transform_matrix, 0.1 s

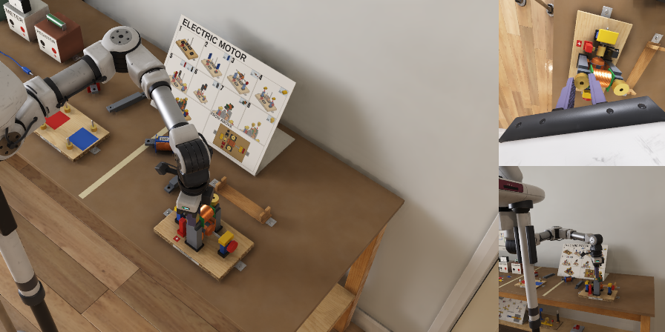R 472 -379 948, 0 0 -100, 91 41 0, 26. Base. Camera -206 -1012 2277, 52 37 -77, 63 -78 5
matrix: -0.411 0.912 -0.003 0.472 0.912 0.411 -0.001 -0.379 0.000 -0.004 -1.000 0.948; gripper: 0.026
base: 0.000 0.000 0.000

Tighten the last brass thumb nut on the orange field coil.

matrix: 0.024 1.000 -0.001 0.472 1.000 -0.024 -0.008 -0.379 -0.008 0.000 -1.000 0.947; gripper: 0.000
